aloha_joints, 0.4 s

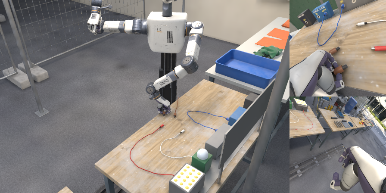R joints -51 79 106 120 99 -105 20, 318 -461 528, 0 0 -100, 100 0 0, 20, tips 17 22 106, 17 71 108, 6 44 75, -10 40 66, -22 39 59. L joints 69 -1 -120 71 -115 93 1, 487 49 -1, 18 0 -98, 3 -100 0, 8, tips 18 -29 107, 18 -61 109, 7 -43 74, -10 -40 66, -22 -39 60. Torso joints 849. Base. Camera 1982 254 1221, -80 -19 -57, -20 98 -3
[1.206, -0.016, -2.097, 1.246, -2.015, 1.619, 0.009, 0.08, 0.018, -0.029, 0.107, 0.018, -0.061, 0.109, 0.007, -0.043, 0.074, -0.010, -0.040, 0.066, -0.022, -0.039, 0.060, -0.897, 1.378, 1.853, 2.093, 1.724, -1.840, 0.349, 0.21, 0.017, 0.022, 0.106, 0.017, 0.071, 0.108, 0.006, 0.044, 0.075, -0.010, 0.040, 0.066, -0.022, 0.039, 0.059, 0.849, 0.000, 0.000, 0.000]

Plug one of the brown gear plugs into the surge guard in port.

[1.206, -0.015, -2.097, 1.246, -2.015, 1.619, 0.009, 0.00, 0.020, -0.056, 0.090, 0.024, -0.036, 0.090, 0.007, -0.043, 0.070, -0.010, -0.041, 0.062, -0.020, -0.039, 0.055, -0.897, 1.377, 1.853, 2.093, 1.724, -1.840, 0.349, 0.21, 0.017, 0.022, 0.106, 0.017, 0.071, 0.108, 0.006, 0.044, 0.075, -0.010, 0.041, 0.066, -0.022, 0.039, 0.059, 0.849, 0.000, 0.000, 0.000]
